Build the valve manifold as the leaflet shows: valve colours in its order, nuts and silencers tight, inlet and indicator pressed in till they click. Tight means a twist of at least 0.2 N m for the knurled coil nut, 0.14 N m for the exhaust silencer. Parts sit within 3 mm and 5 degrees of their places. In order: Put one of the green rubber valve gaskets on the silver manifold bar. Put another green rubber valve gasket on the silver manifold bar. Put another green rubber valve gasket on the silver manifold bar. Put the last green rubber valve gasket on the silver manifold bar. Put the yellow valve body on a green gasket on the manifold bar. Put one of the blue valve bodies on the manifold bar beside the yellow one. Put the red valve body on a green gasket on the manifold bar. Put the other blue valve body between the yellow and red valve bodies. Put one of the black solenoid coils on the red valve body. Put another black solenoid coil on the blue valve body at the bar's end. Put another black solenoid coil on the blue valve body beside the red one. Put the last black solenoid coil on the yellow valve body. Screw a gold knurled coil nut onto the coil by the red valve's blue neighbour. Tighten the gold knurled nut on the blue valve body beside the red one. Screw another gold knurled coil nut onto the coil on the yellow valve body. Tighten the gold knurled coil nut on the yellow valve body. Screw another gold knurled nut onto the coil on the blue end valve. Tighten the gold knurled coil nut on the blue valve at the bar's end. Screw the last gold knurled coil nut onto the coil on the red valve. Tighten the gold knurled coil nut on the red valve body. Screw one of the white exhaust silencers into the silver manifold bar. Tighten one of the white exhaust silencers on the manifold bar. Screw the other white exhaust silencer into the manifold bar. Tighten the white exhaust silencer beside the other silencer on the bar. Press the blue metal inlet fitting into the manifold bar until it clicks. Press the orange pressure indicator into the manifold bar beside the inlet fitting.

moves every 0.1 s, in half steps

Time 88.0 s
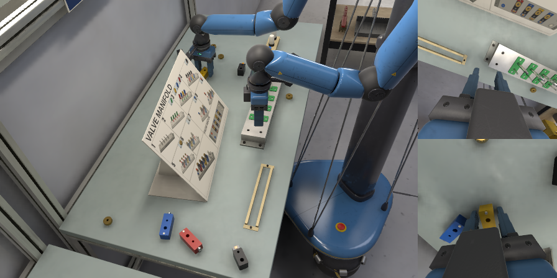C547 R474738559500600500591500459036e550667541 L520707454500600500507500600038e597667442

hold
R500500500500500500471
R500498500
R503486497500498500500
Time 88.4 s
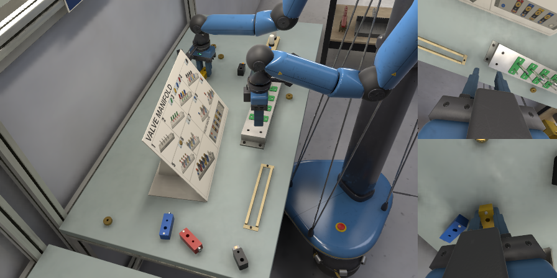C547 R474738559500600500591500459028e550667541 L520707454500600500507500600038e597667442

R508470491500494500500
R526454475500478500500
R547446456500460500500
R563446440500446500500
